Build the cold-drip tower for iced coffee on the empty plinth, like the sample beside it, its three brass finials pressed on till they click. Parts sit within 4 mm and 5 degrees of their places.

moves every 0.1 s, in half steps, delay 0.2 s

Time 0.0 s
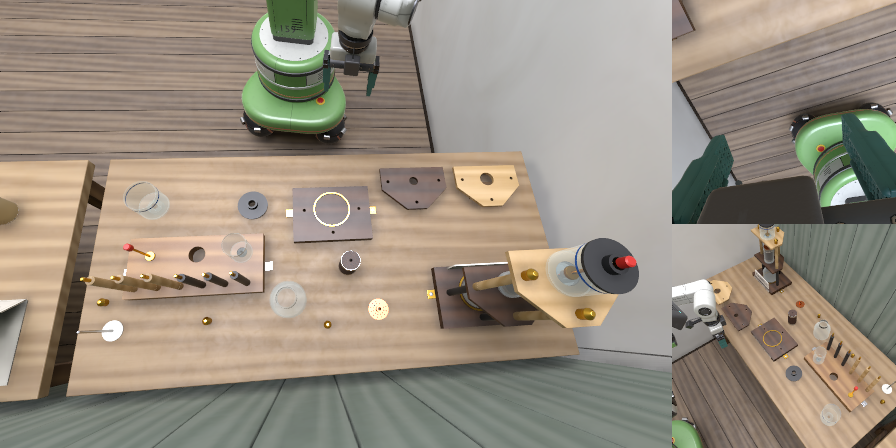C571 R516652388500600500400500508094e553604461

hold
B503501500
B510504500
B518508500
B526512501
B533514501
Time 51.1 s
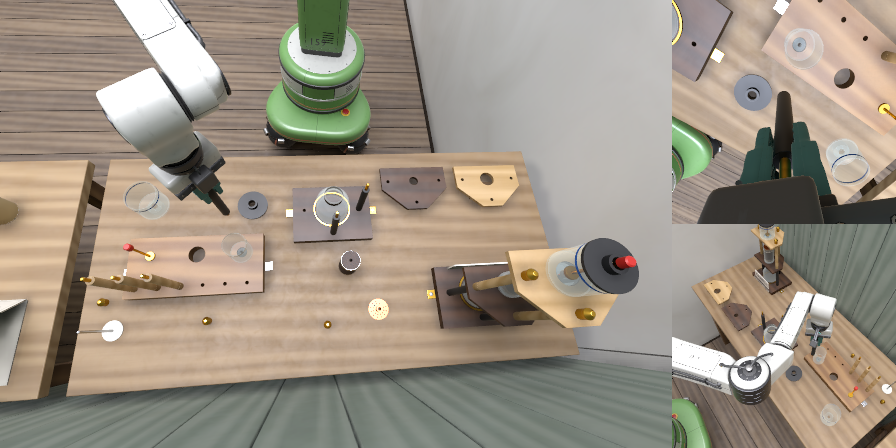C571 R449638313500600500434500425017e421566394

B446525500
B450522500
B456520500
B464517500
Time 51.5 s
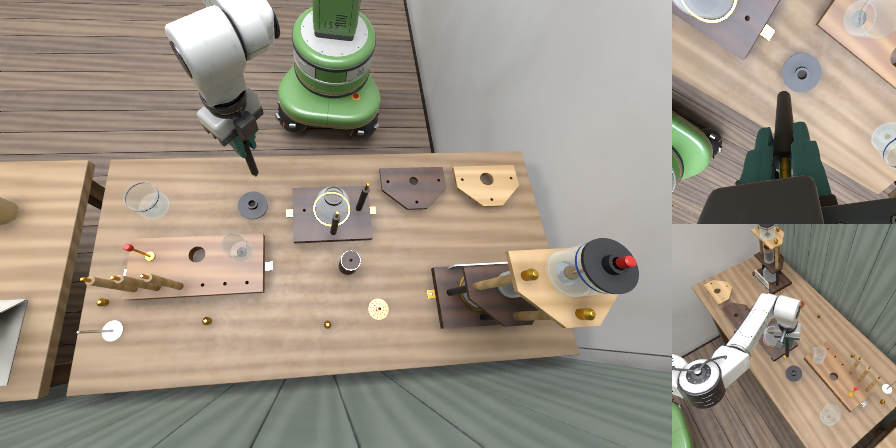C571 R463638338500600500434500425017e435566418

B472513500
B481508500
B490504500
hold
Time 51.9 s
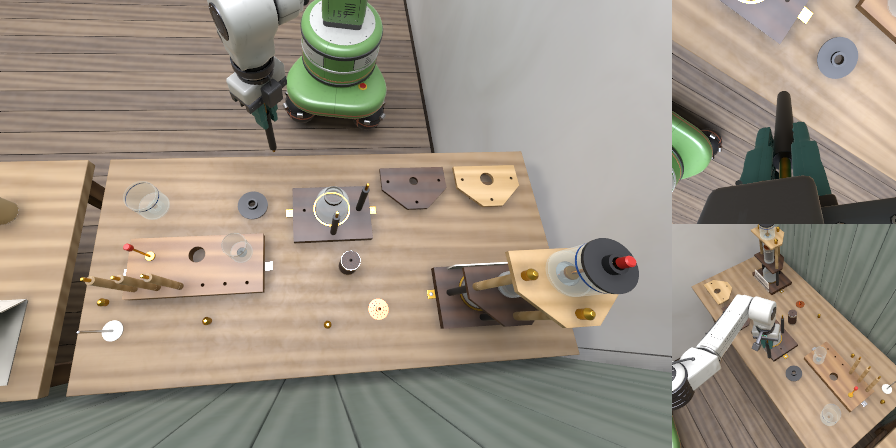C571 R472638353500600500434500425017e444566434

R500500500
hold
hold
R509514485500488500500
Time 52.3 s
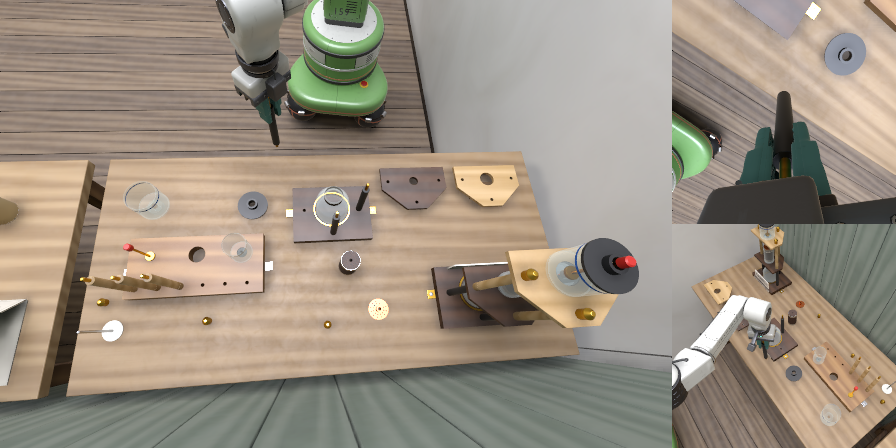C571 R473638356500600500434500425017e445566437

R518532469500476500500
R527546457500468500500
R528548451498462501500
R532552446498460501500
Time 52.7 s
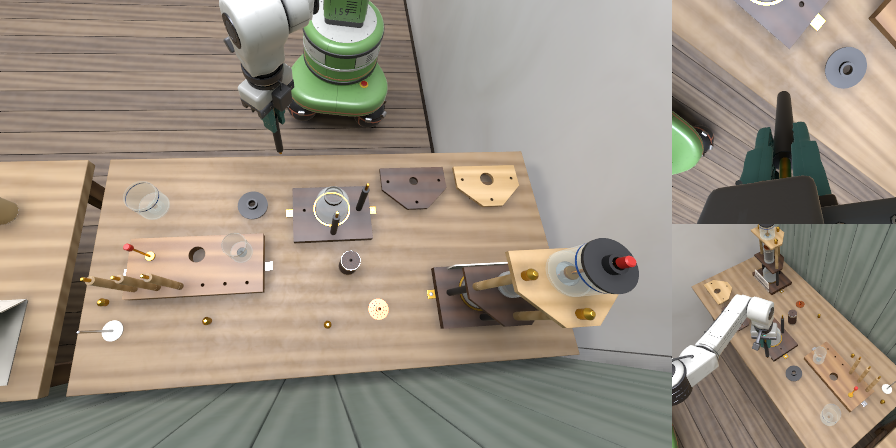C571 R475643352501600500443501418017e447569433

R531552444498460501500
R530552447500460500500e561530454
R530552450500460500500e564530456
R530552447498460501500e572532456
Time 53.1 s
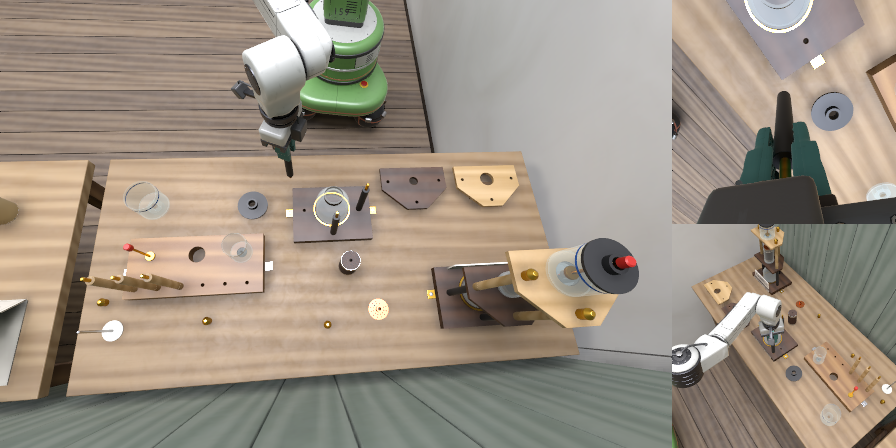C571 R481654340500600500469500405017e458577423

R530552447498462501500e580536458
R526546452498466501500e582532461
R521536463498472501500
R512520478498484501500
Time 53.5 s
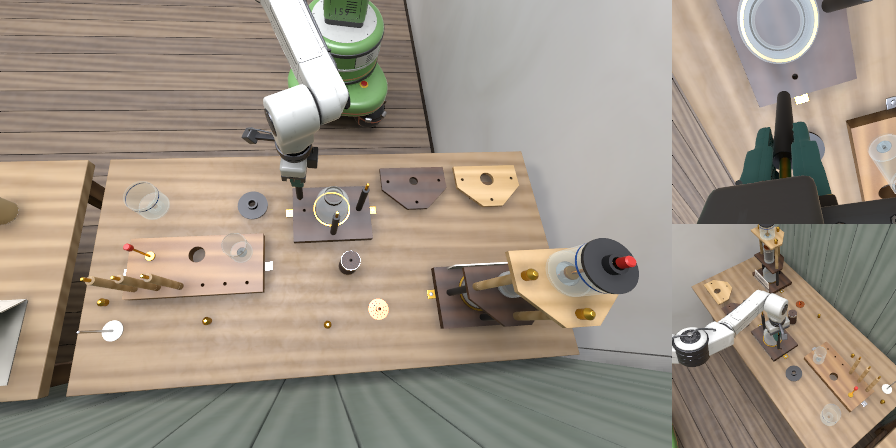C571 R488665330500600500497500400017e473584413

hold
hold
hold
hold
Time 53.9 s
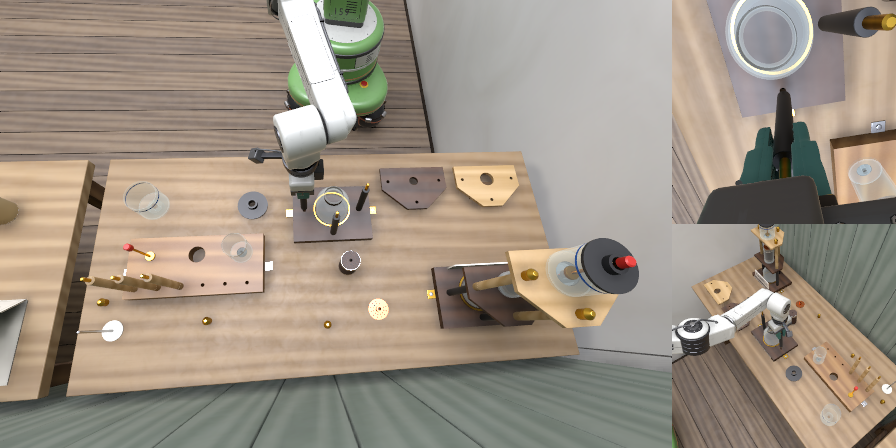C571 R490669326500600500507500400017e484587409

hold
hold
hold
R499498503
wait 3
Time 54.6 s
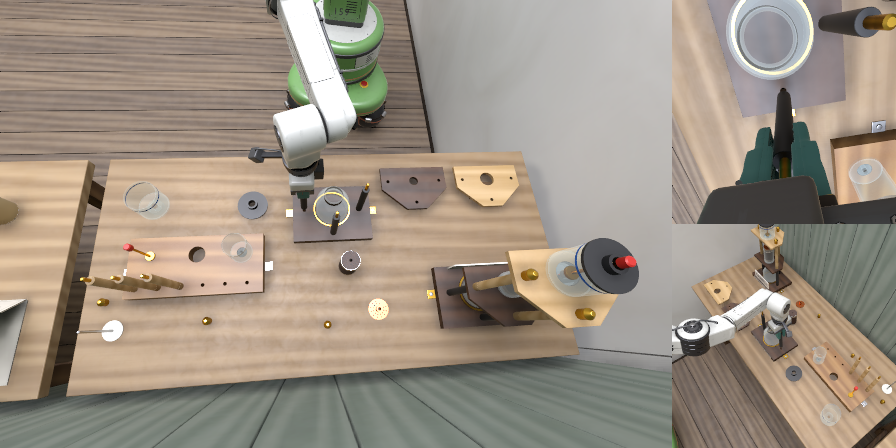C571 R490669326500600500507500400017e483587409

R502512499
R500526500
R500534500
R500530500
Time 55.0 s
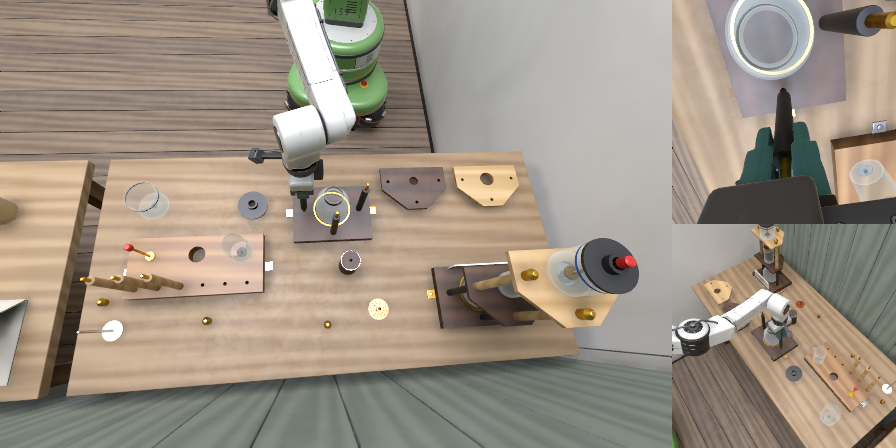C571 R490670326500600500507500400017e484588409

R500520500
hold
R500500500
R500500500500500500500
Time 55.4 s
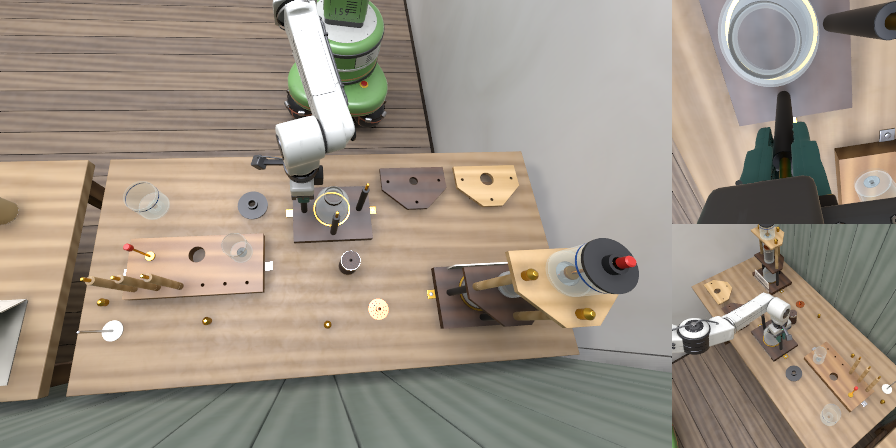C571 R490676326500600500507500400017e487592408

hold
hold
R500500500500500500513
hold
hold
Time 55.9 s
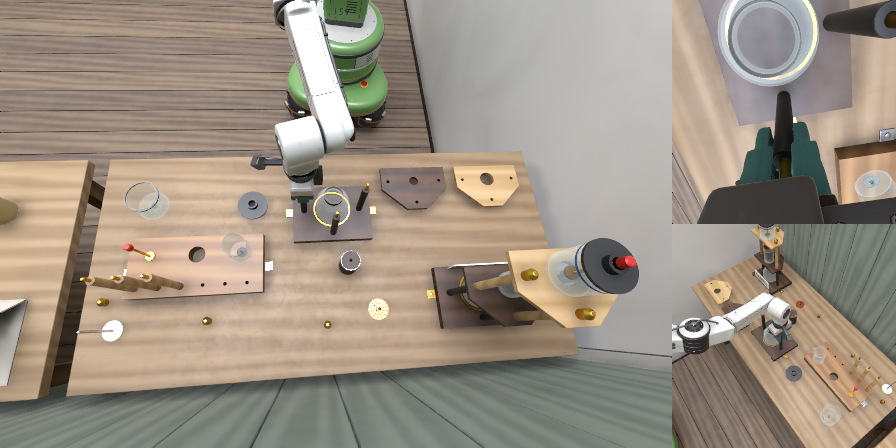C571 R490676326500600500507500400017e488592408

hold
hold
hold
R500498500
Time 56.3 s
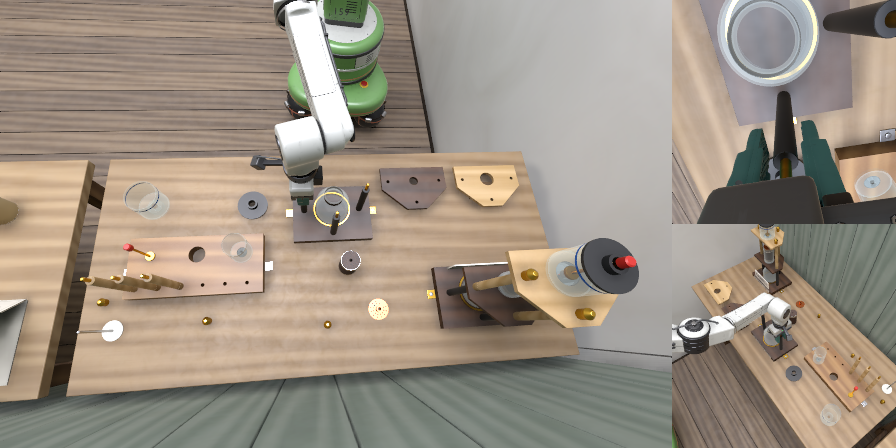C571 R490676326500600500507500400030e488592408

hold
hold
hold
hold
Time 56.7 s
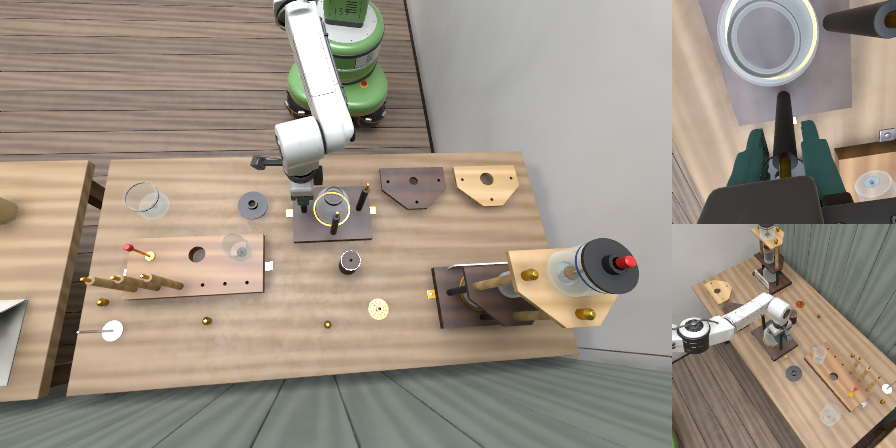C571 R490676326500600500507500400030e488592408

hold
R501474502
R501446502500500500518
R498420501e458450506
R504418502497500499500e455446508
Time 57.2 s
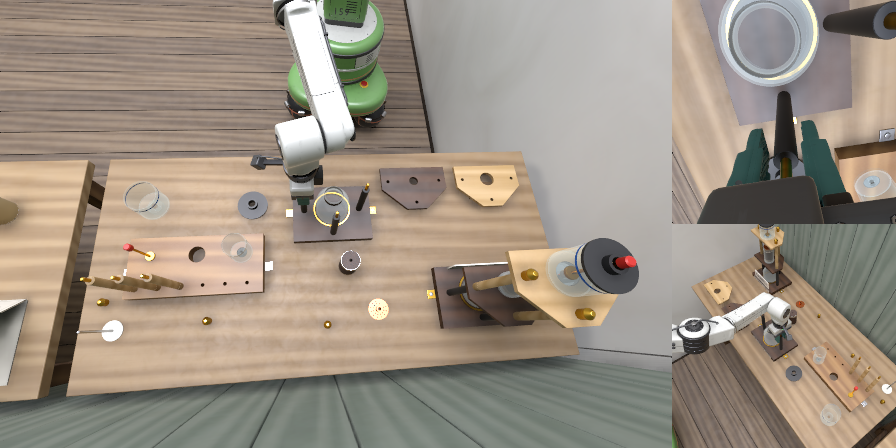C571 R490674326500600500507500400030e487591409

R519434511490500499500
R537462524483500499500
R554490536475500497500
R572506544470500498500
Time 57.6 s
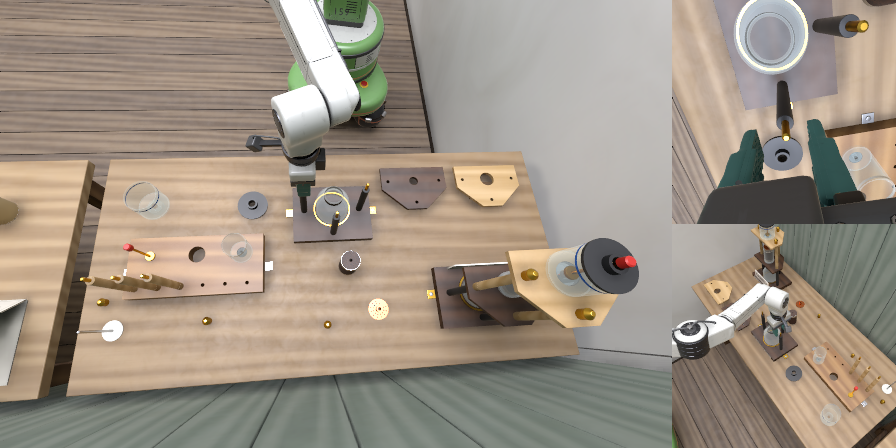C571 R491659326500600496507496400044e476581411

R584518553467500497500
R592526557466500496500e456532543
R593532559463500495500
R593534559462500496500
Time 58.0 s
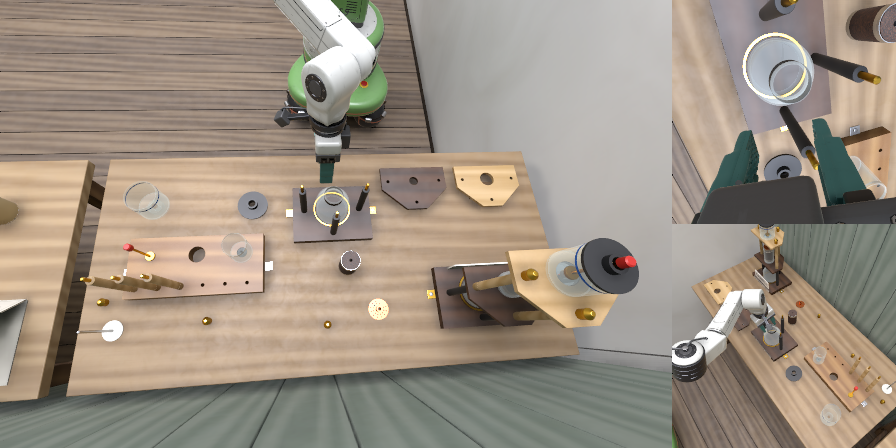C571 R505659335500597476507476403048e461582421

R592534557462500496500
R591534556462500496500
R591534556462500496500
R588536555460500497500
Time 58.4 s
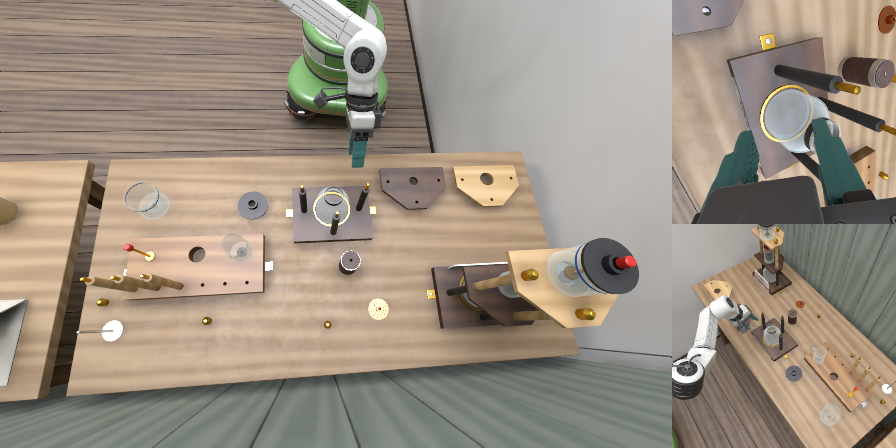C571 R524666348503587451505451413048e457596429

R588536555461500499500
R588538555461500499500
R588538555461500499500e563588531
R586538556460500497500e568578528
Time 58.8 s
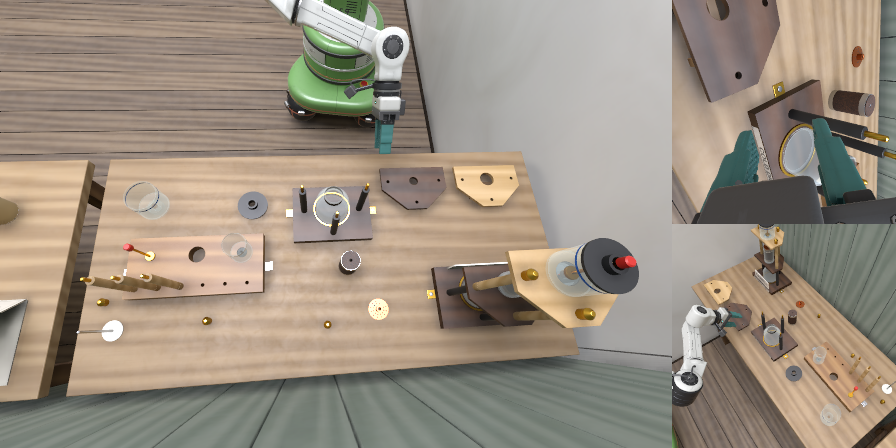C571 R543673359505570429504429430048e464618436

R577534553466500498500
R560526542473500499500
R538516525483500499500
hold
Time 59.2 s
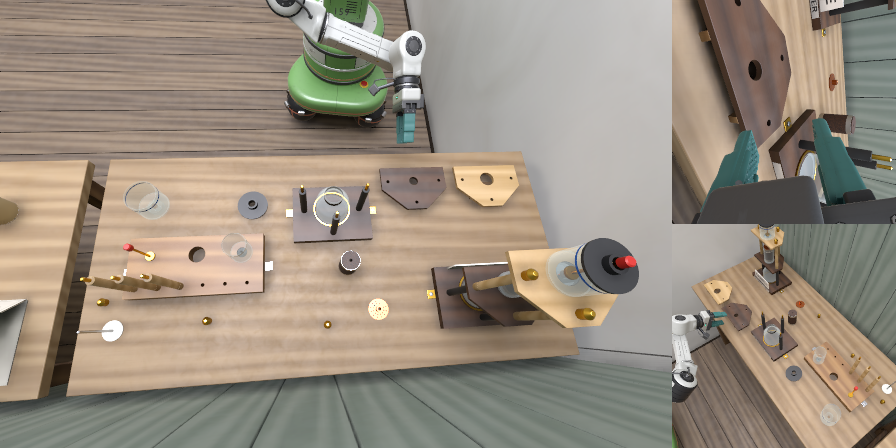C571 R561681371505549413503413451048e478635442

hold
R500498500
hold
R500502500497500499500
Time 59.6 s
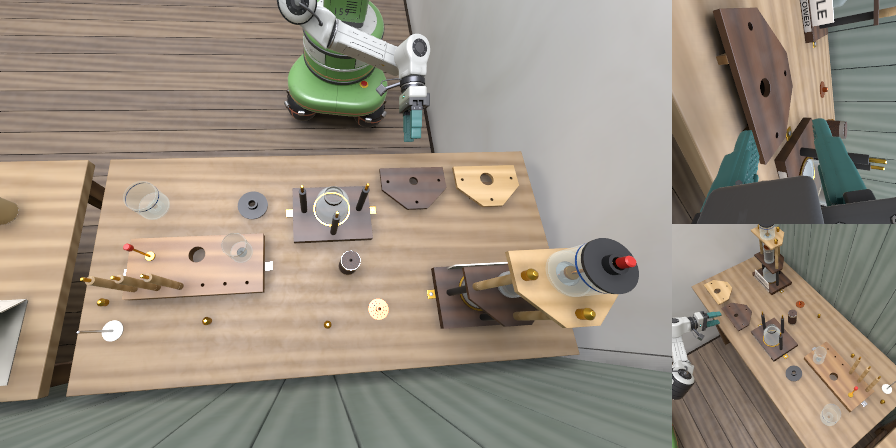C571 R565683374506542410502409458048e483638444

R501518497493498500500
R505536492487498499500
R510552482480500499500
R514558470473500499500
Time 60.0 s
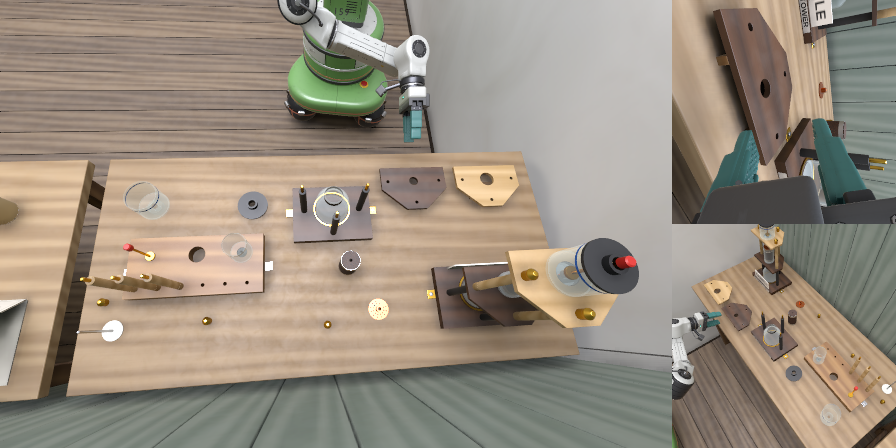C571 R566684374506540409502408460048e483639444

R516552459473498499500
R513538451476498499500
R509520451484500498500
R505508456
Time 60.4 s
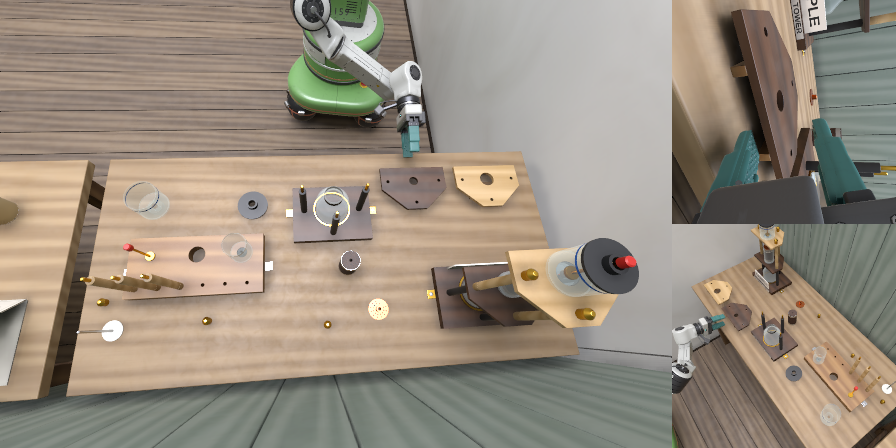C571 R568695368507524403501403476048e493643444

R503500460
R502498466
R501498480
hold
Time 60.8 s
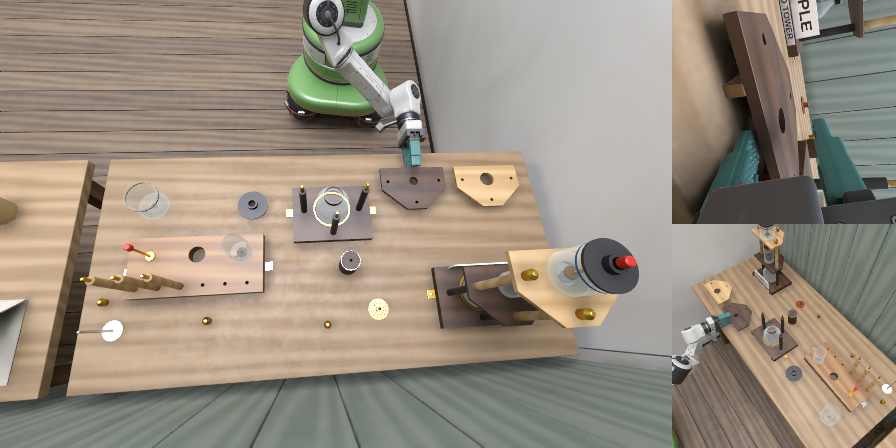C571 R570698358507517402501401483048e500643441

hold
hold
R500500500500500500460
R500500500500500500460
R500500500500500500460
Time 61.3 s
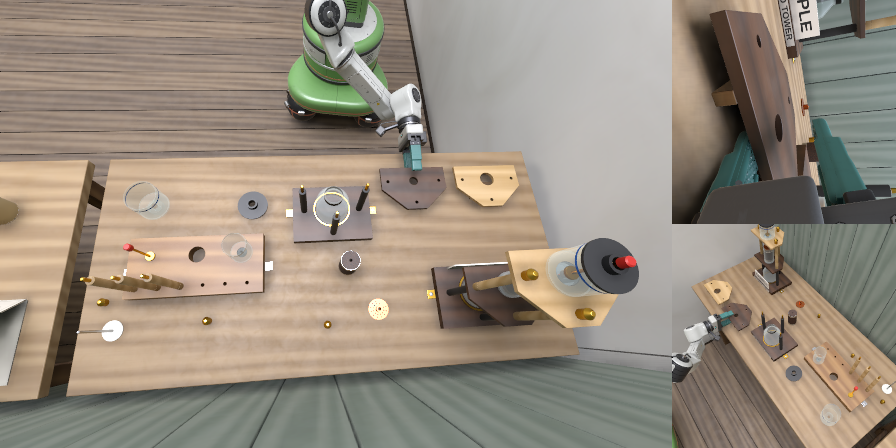C571 R570698356507517402501401483048e501643440

R501498502500500500460
R501498502500500500464
hold
hold
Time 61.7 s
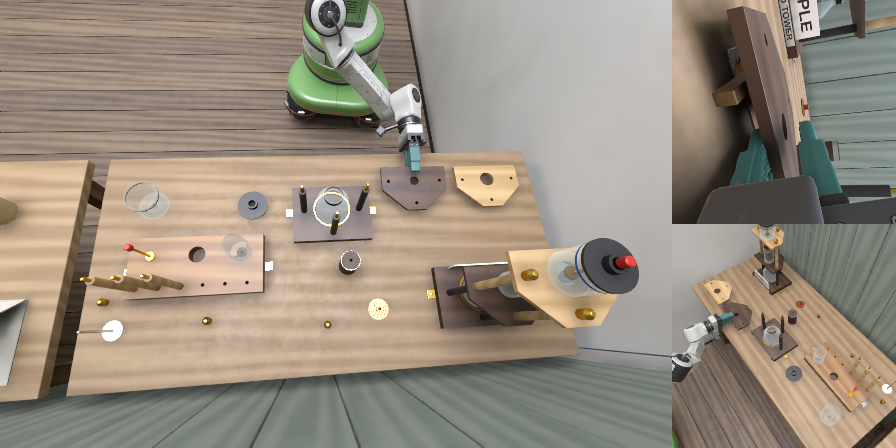C571 R570698356507517402501401483022e501643440

hold
hold
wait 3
R498478501e487490492
R497452499
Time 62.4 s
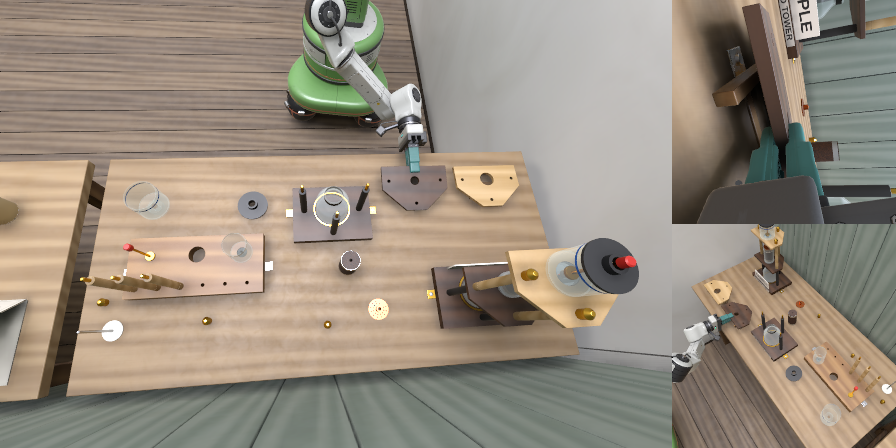C571 R570698356507517402501401483010e501643440

R495422496496500500500
R493402497493500500500
R488392496493500500500
R480390491493500500500e448470486
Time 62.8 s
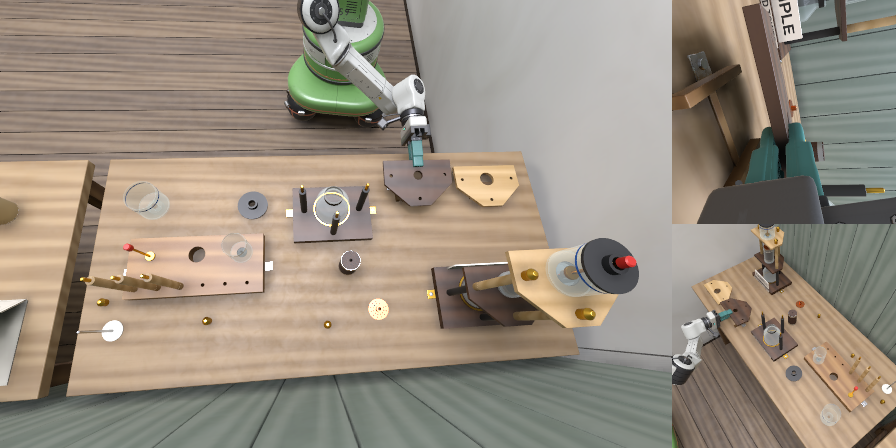C571 R569687356507516402501401484010e497640438

R468392487493500500500e447464484
R459398484493500500500e443460489
R444408479493500500500e438458497
R430422474493500500500e433456500
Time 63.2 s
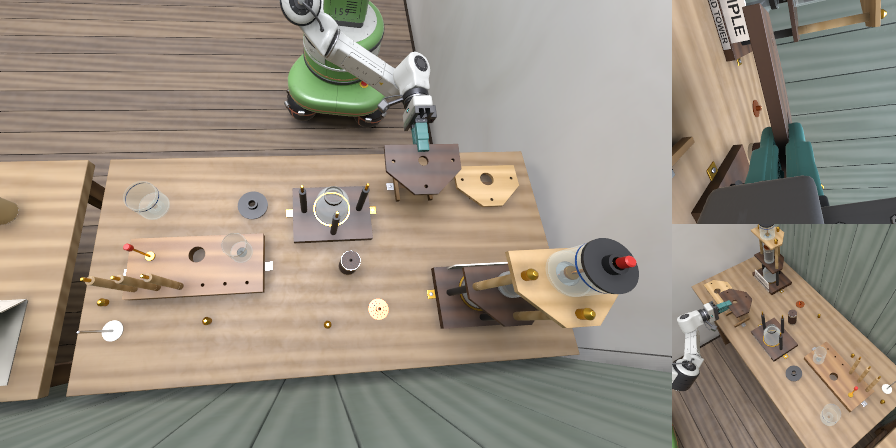C571 R564664354507513401501401487010e486634436

R416440469492500498500e431456507
R406460465e432458516
R401480464494500499500e438462521
R400498463493500500500e445466521
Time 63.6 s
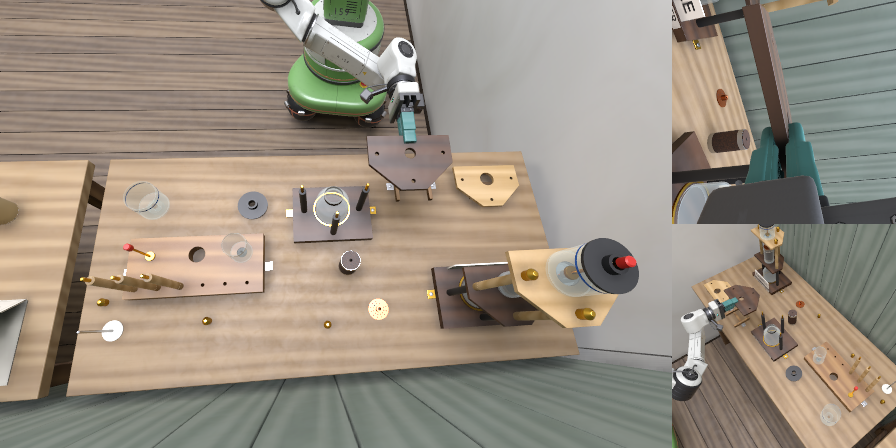C571 R549649348507508401500400492010e472625436

R400512463493502500500e456474521
R400522463493502500500e465480520
R403530465
R409536466496500500500
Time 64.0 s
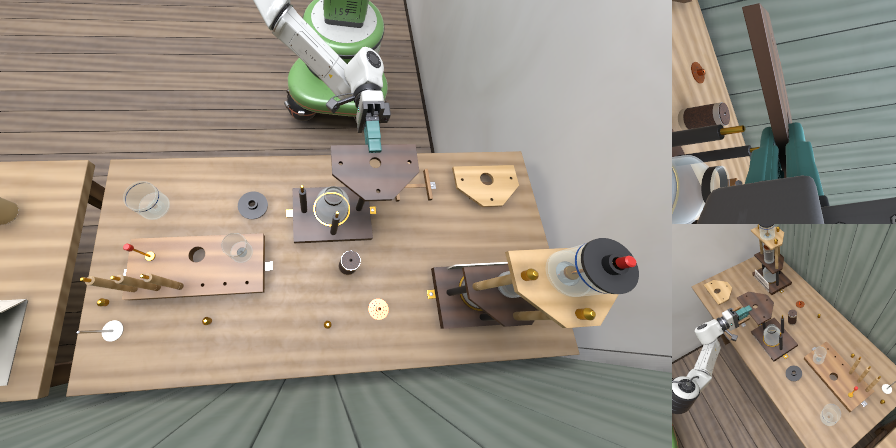C571 R528650340507503400500400497010e460618441

R428532473496500500500
R450526482
R473514491
hold
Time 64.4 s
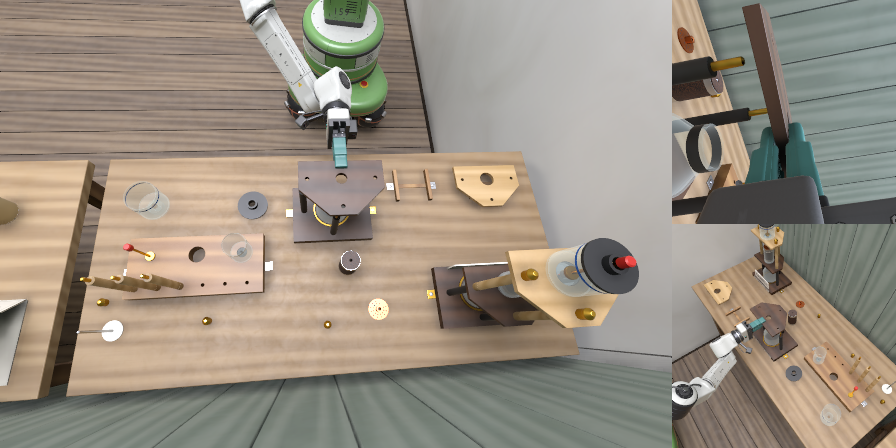C571 R511657334507500400500400500010e456615443

hold
hold
hold
R503498501497500499500
hold
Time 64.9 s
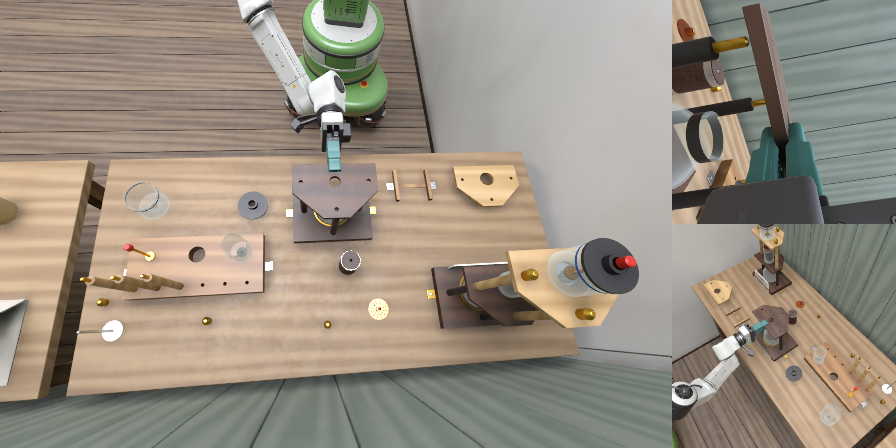C571 R508658333507500400500400500010e456615444

hold
hold
R502508499500500500500
R502520499500498500500
R503528501
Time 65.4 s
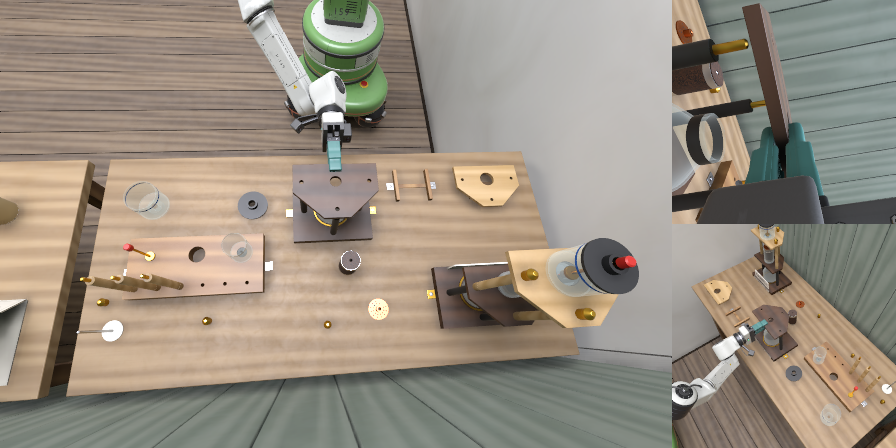C571 R509658333507500400500400500010e456616443

R503532501
R502532499e517510489
R500528500
R498516501
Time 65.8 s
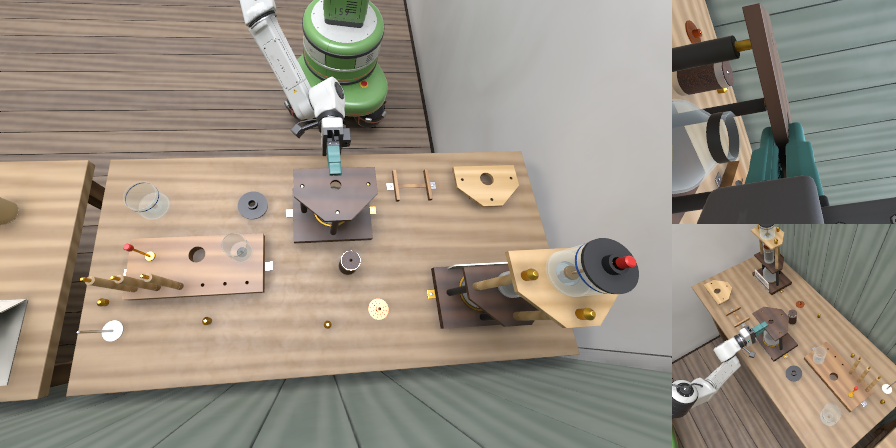C571 R509663333508500400500400500010e458618443

hold
hold
R500500500502500499512
hold
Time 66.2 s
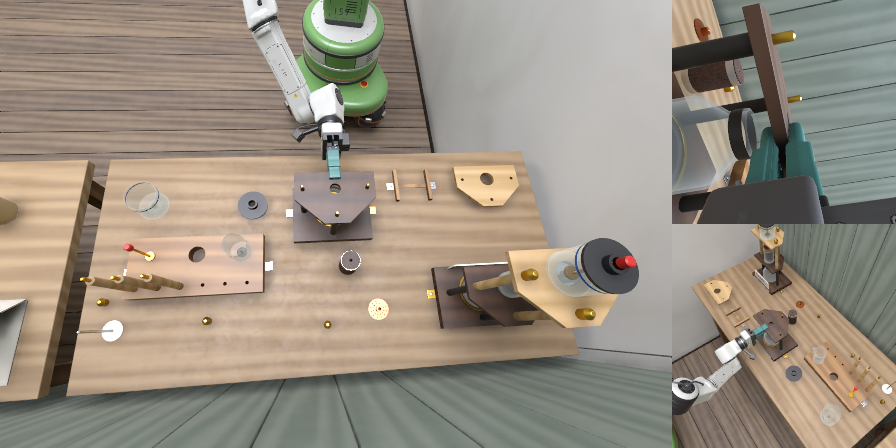C571 R509667333508499400500400501010e460619442

hold
hold
R500498500
hold
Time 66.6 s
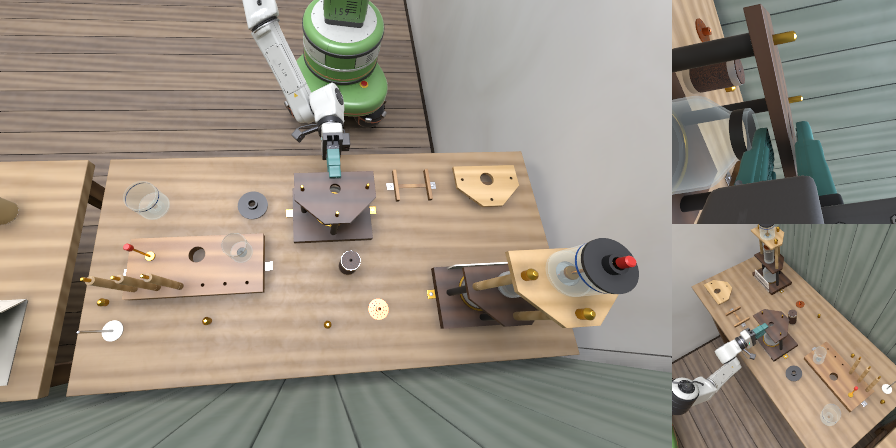C571 R509668333508500400500400500022e460619442

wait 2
R500498522
R497498543e478514540
R496490560e471520562
R495476563e466510562
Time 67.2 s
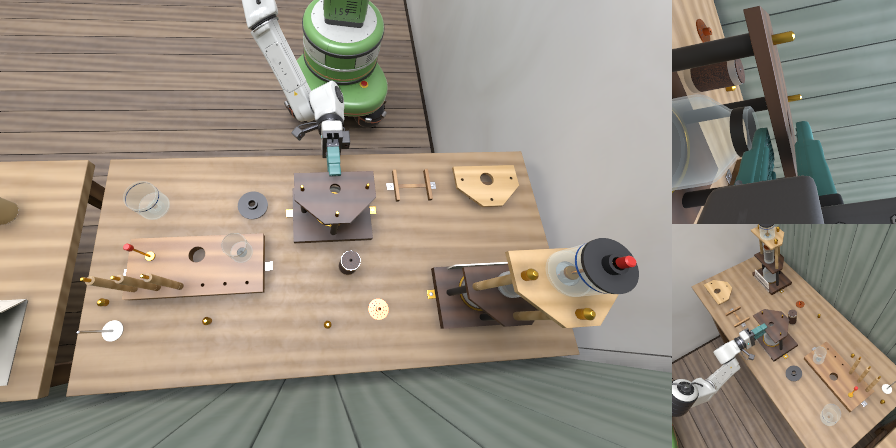C571 R509667336508500400499400500022e459619443

R495452548
R497428528
R499412510
R499408503e468460506
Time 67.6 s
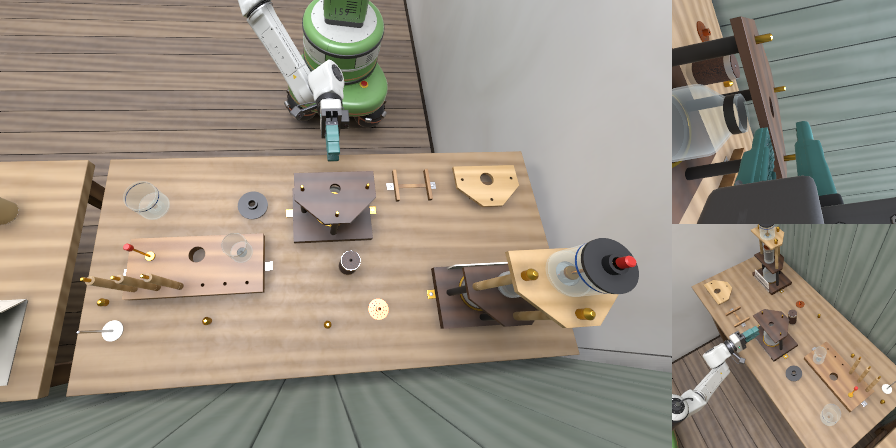C571 R508658347508500400499400500022e450619456

R500422500
R500444500
R502470499
hold
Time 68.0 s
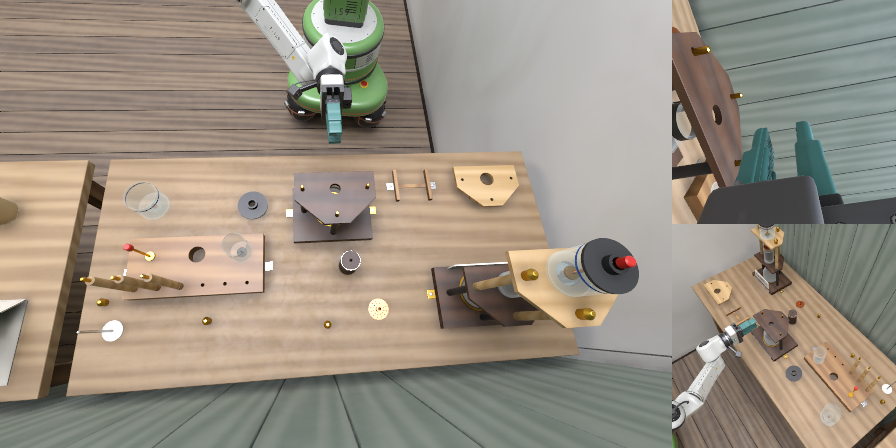C571 R508643347508500400500400500022e446613457

R500498500
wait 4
R500500500
hold
hold
R498500501 B502499500
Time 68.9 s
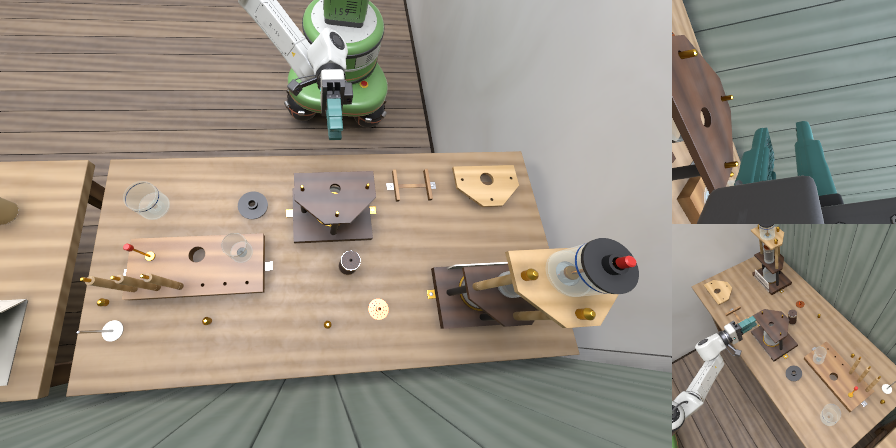C571 R508641347508500400499400500022e445612457

B506498500
B513495500
B520493500
B526490500
B531489500
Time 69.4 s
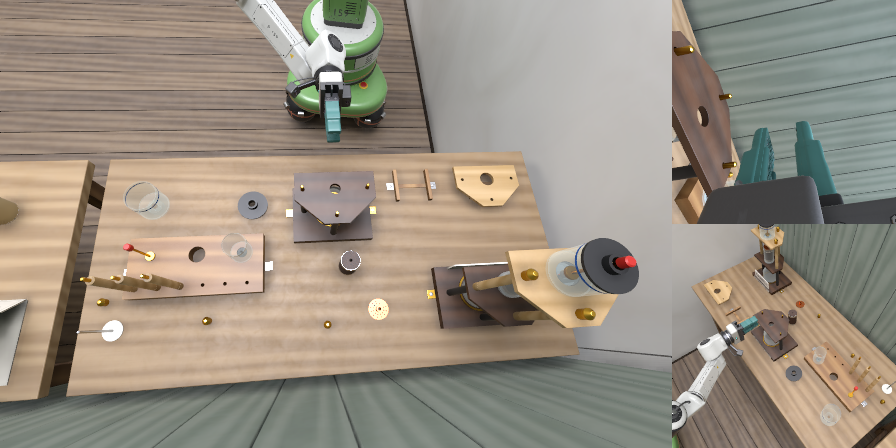C571 R506641345508500400499400500022e444612454

B534488500
R502500499 B536487500
B537486500
B536486500
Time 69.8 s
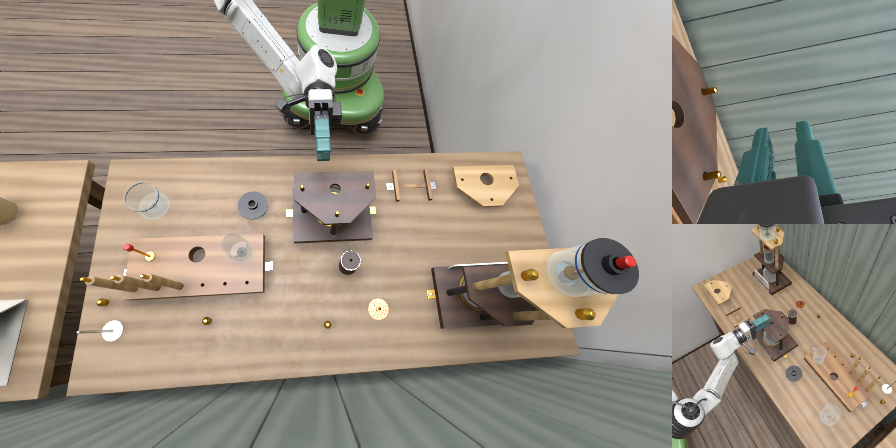C571 R501641332508500400499400500022e438612442

B534487500
B531489500
B526491500
B520492500
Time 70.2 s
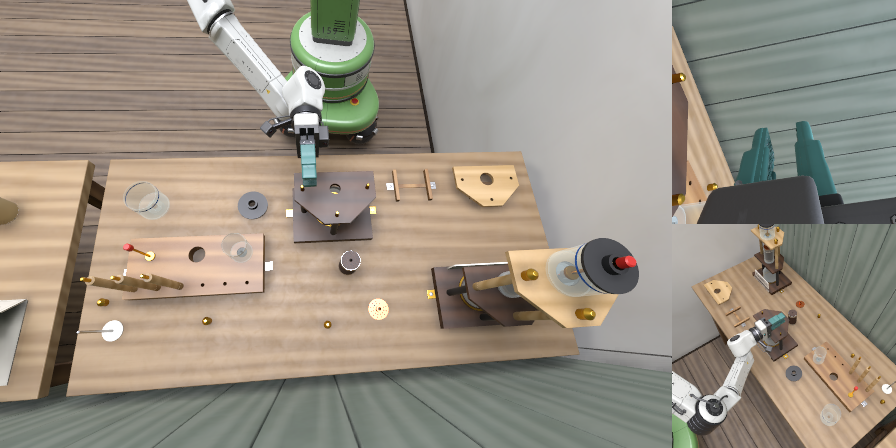C571 R493641317508500400499400500022e431612426

B514494500
B507497500
hold
hold
